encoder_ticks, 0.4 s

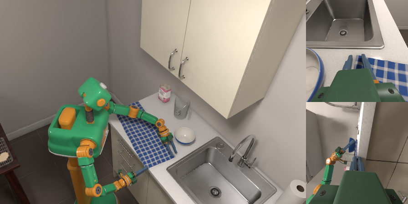R joints 24 41 -79 83 -126 -37 -102, 406 -28 1, 70 72 -1, 0 -1 -100, 3. L joints 62 27 -60 50 86 -45 -32, 575 107 31, 53 -49 -69, -64 -76 5, 28. Torso joints 852. Camera 493 -1044 1597, -6 72 -69, 99 14 7
2318,2513,1147,2993,614,1628,883,3,2753,2353,1364,2622,3029,1535,1681,28,852

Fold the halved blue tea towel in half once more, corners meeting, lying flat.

2318,2512,1147,2992,614,1629,884,0,2747,2343,1369,2601,3035,1541,1661,28,852
